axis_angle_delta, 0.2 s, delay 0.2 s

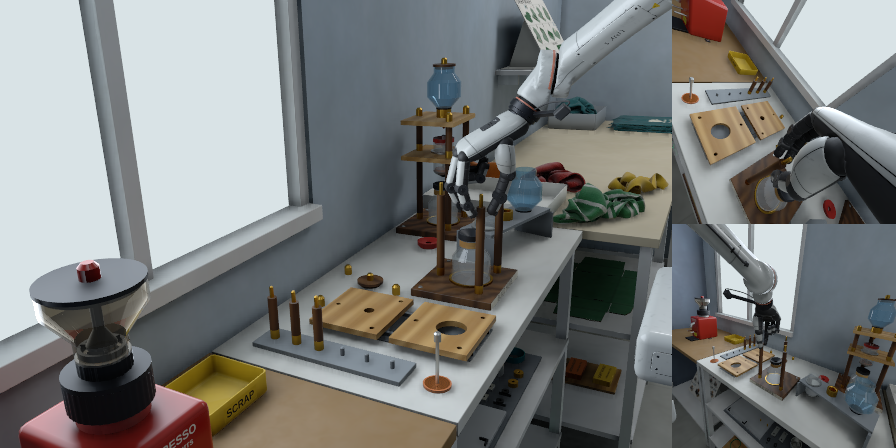R 514 -104 211, 1 -1 -100, 87 49 0, 22, tips 21 45 176, 34 88 178, 9 88 177, -14 57 94, -30 56 85. Base. Camera 121 1099 593, 50 -81 -31, -86 -51 -5

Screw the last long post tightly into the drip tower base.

position: 0.2 -0.2 -0.2; rotation: 0.01 0.02 1.00 39.2; gripper: 2.1; thumb: 0.0 -0.1 0.0; index: 0.0 -0.1 0.0; middle: 0.0 0.0 0.0; ring: 0.0 0.0 0.0; little: 0.1 0.0 -0.1
